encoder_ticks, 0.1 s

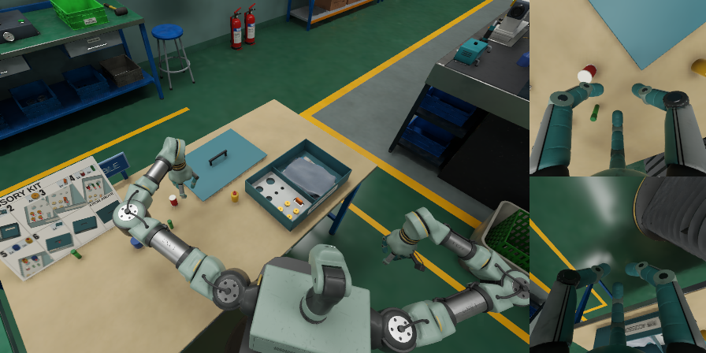R joints 97 64 -74 136 -118 129 118, 330 -280 150, 0 0 -100, 1 100 0, 27, tips 0 -21 146, 19 11 147, -19 11 147. L joints 116 76 -109 85 -124 119 -73, 430 554 125, 0 0 -100, 75 -66 0, 48, tips 0 32 147, 28 -16 146, -27 -16 147. Torso joints 260. Base. Camera -182 113 1062, 63 11 -77, 23 -97 5
3154,2775,1201,3591,701,3515,3395,27,0,-21,146,19,11,147,-19,11,147,3372,2910,802,3011,633,3401,1215,48,0,32,147,28,-16,146,-27,-16,147,260,0,0,2048

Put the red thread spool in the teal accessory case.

3154,2775,1200,3591,700,3515,3394,27,0,-21,147,19,11,147,-19,11,147,3357,2931,797,2939,626,3383,1189,48,0,32,147,28,-16,146,-28,-16,147,260,0,0,2048
